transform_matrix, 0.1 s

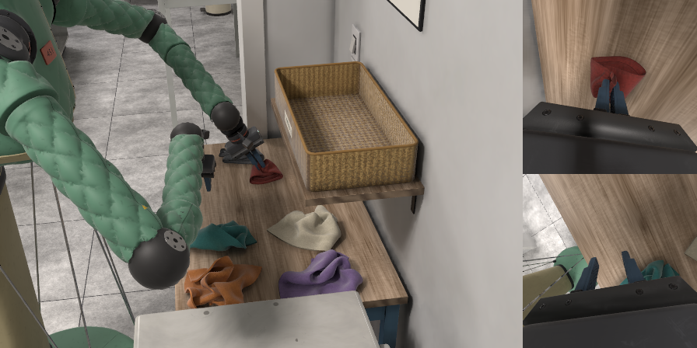R 481 10 901, 9 37 -93, 97 -25 -1, 43. L 677 225 826, 48 2 -88, -88 -4 -48, 5. Base. Camera 495 -1550 1871, 9 85 -52, 99 -12 -3
right matrix: 0.236 0.968 0.090 0.481 0.895 -0.252 0.368 0.010 0.379 -0.006 -0.926 0.901; gripper: 0.043
left matrix: 0.045 -0.877 0.478 0.677 -0.999 -0.040 0.020 0.225 0.002 -0.478 -0.878 0.826; gripper: 0.005
base: 0.000 0.000 0.000

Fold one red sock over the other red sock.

left matrix: 0.042 -0.875 0.483 0.677 -0.999 -0.037 0.020 0.225 0.001 -0.483 -0.876 0.826; gripper: 0.000
